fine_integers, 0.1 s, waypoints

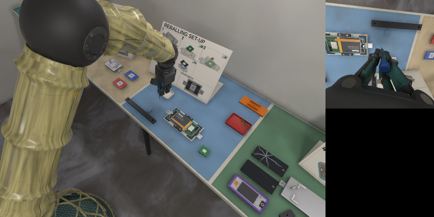R 768 -280 153, 4 8 -100, 51 85 9, 8. Base. Camera 218 -550 856, 52 26 -81, 44 -90 -1
76826,-27994,15329,8346,30033,1327,834,0,0,0

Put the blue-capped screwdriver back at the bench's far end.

78215,-21976,15088,5516,30259,2369,774,-7,1,-5
